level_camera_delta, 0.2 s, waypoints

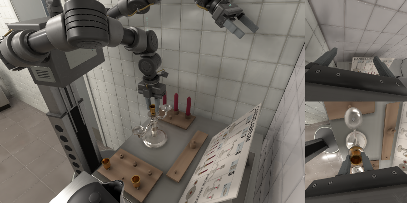R -22 445 633, 0 100 0, 87 0 -50, 31. L 317 137 626, 58 53 -62, -72 -2 -70, 110. Camera 1507, -3 54 84, 100 5 0

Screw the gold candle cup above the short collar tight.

R498499498500560500469 L499499500500500500500
